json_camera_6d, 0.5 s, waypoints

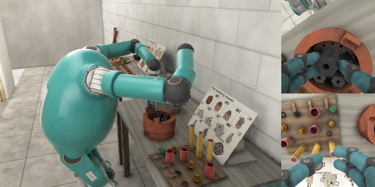R 198 33 1148, 2 92 38, -31 -36 88, 16, tips 0 -17 145, 12 16 147, -12 16 146. L 67 64 1428, -4 97 22, 27 -21 94, 27, tips 0 23 145, 12 -21 147, -12 -21 146. Base. Camera 769, -2 -93 -37
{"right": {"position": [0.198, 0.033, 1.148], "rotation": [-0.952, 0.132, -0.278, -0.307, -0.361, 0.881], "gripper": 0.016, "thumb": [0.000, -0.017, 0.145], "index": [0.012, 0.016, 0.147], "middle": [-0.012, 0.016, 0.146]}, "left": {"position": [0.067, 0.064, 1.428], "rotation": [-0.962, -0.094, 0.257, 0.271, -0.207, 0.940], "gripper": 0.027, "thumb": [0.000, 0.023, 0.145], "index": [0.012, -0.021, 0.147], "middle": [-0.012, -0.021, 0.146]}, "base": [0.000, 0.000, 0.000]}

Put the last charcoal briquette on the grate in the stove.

{"right": {"position": [0.198, 0.033, 1.148], "rotation": [-0.952, 0.133, -0.277, -0.307, -0.361, 0.880], "gripper": 0.016, "thumb": [0.000, -0.017, 0.145], "index": [0.012, 0.017, 0.146], "middle": [-0.012, 0.015, 0.146]}, "left": {"position": [0.069, 0.087, 1.435], "rotation": [-0.975, -0.064, 0.214, 0.223, -0.209, 0.952], "gripper": 0.012, "thumb": [0.000, 0.014, 0.142], "index": [0.012, -0.014, 0.145], "middle": [-0.012, -0.015, 0.144]}, "base": [0.000, 0.000, 0.000]}
